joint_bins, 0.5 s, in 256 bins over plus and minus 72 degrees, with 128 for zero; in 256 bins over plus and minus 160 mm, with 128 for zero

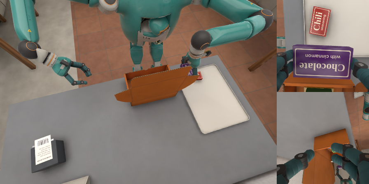R joints 70 120 -68 104 -24 60 1, 410 -404 190, 21 63 -75, -95 31 -1, 29, tips 0 -24 145, 12 23 146, -12 23 147. L joints 99 58 -66 118 -88 101 86, 418 145 135, -2 15 -99, 100 8 -1, 93, tips 0 55 146, 12 -56 147, -12 -56 147. Torso joints 423. Base. Camera 771 -186 753, -40 5 -92, 15 99 -1

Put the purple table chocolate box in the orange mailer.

128 128 128 128 128 128 128 61 128 128 128 128 128 128 128 128 128 142 94 121 104 129 128 140 159 128 128 128 128 128 128 128 128 128 128 128 128 128
